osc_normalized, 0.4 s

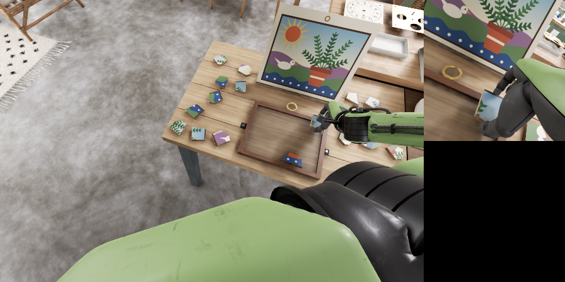R 357 -493 54, 13 5 -99, 74 -67 7, 33, tips 16 15 124, 15 81 126, 7 45 63, -10 43 55. Base. Head -17 64. Camera 110 -19 683, 41 -13 -90, -30 -95 0

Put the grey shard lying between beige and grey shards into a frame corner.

[-0.047, 0.018, -0.071, -0.005, -0.011, 0.029, 0.63, 0.000, 0.000, 0.000, 0.000, 0.000, 0.000, 0.000, 0.000, 0.000, 0.000, 0.000, 0.000, 0.000, 0.000, 0.000, 0.000, 0.000]
